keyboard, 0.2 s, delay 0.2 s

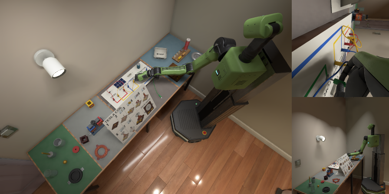R -76 1183 793, -62 53 58, -69 0 -73, 0, tips 18 35 106, 18 56 109, 7 45 62, -10 43 56. Base. Camera 1238, 1 90 44, 100 -1 0

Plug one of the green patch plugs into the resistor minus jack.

> d1 f1 s1
